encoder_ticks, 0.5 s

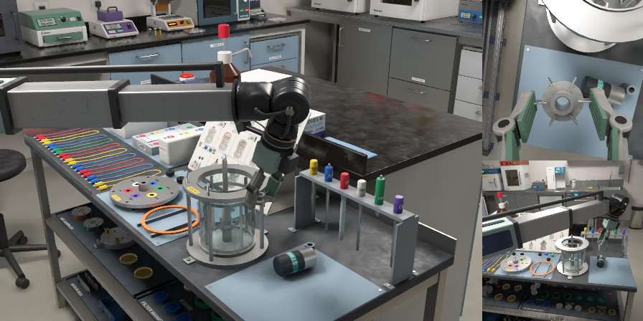R joints 46 93 199 199 10 -108 34, 632 -543 994, -7 32 -95, 98 21 0, 55. Torso joints 681. Base. Camera -18 -1361 1501, 55 75 -38, 80 -60 -2
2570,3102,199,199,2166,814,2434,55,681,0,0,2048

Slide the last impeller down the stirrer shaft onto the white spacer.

2506,3157,171,171,2222,806,2647,45,681,0,0,2048
